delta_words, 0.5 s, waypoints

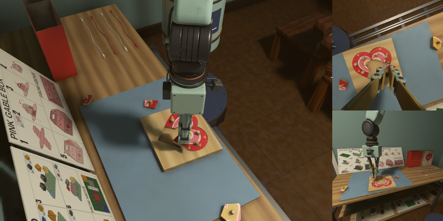R 53 738 532, 0 100 -1, -3 -1 -100, 10. Base. Camera 827, 0 76 65, 100 0 0

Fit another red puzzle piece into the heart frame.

R left 3 down 20 away 16 tipaway 1 ccw 10 close 10
